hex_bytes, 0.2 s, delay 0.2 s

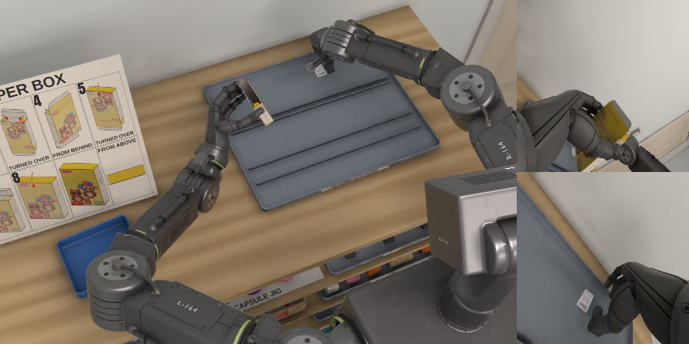R 185 1147 1017, 18 98 11, -40 -3 92, 20, tips 14 16 91, 14 62 92, 5 37 62, -8 33 56, -18 33 50. L 18 999 787, 83 -36 42, 47 4 -88, 56, tips 13 -6 105, 18 -74 106, 3 -74 105, -10 -74 103, -23 -71 92. Base. Camera 1182, 3 85 53, 100 -3 0

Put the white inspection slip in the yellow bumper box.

8357FA89980A8037EFBF58008008008008008008008008008008008008008008008008008008008008007FE800800800800800800800800800800800800800800800800800800
